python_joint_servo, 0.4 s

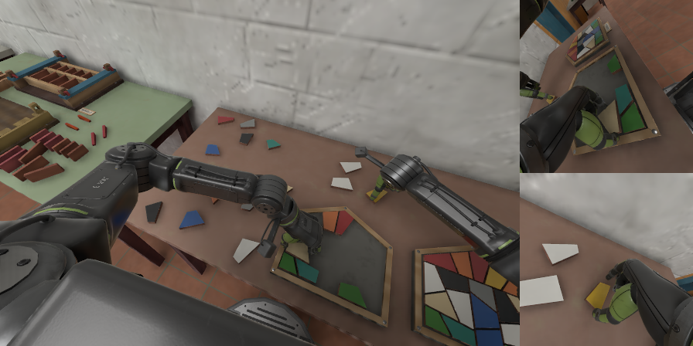R joints 55 36 -69 89 25 -81 82, 571 -224 36, 1 0 -100, 87 -49 0, 43, tips 15 7 124, 15 87 126, 6 44 74, -10 40 66, -21 39 59. L joints 59 31 -89 117 61 -55 0, 309 -16 34, -4 7 -100, -7 99 7, 35, tips 15 -12 124, 15 -78 125, 6 -45 62, -10 -42 56, -22 -41 51. Torso joints 463. Base. Camera 95 22 605, 58 19 -79, 31 -95 0
right.servo_j([0.952, 0.635, -1.210, 1.561, 0.440, -1.409, 1.429])
right.gripper.move(0.043)
right.move_thumb(0.015, 0.007, 0.124)
right.move_index(0.015, 0.087, 0.126)
right.move_middle(0.006, 0.044, 0.074)
right.move_ring(-0.010, 0.040, 0.066)
right.move_little(-0.021, 0.039, 0.059)
left.servo_j([1.030, 0.545, -1.561, 2.036, 1.061, -0.960, 0.004])
left.gripper.move(0.035)
left.move_thumb(0.015, -0.012, 0.124)
left.move_index(0.015, -0.078, 0.125)
left.move_middle(0.006, -0.045, 0.062)
left.move_ring(-0.010, -0.042, 0.056)
left.move_little(-0.022, -0.041, 0.051)
torso.move(0.463)
base.move(0.000, 0.000, 0.000)

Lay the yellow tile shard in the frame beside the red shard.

right.servo_j([0.941, 0.629, -1.213, 1.547, 0.429, -1.394, 1.434])
right.gripper.move(0.044)
right.move_middle(0.006, 0.043, 0.074)
right.move_ring(-0.010, 0.041, 0.067)
left.servo_j([1.026, 0.546, -1.563, 2.033, 1.058, -0.957, 0.000])
left.gripper.move(0.019)
left.move_thumb(0.017, -0.027, 0.123)
left.move_index(0.016, -0.063, 0.122)
left.move_middle(0.006, -0.045, 0.063)
left.move_ring(-0.010, -0.043, 0.056)
left.move_little(-0.021, -0.041, 0.051)
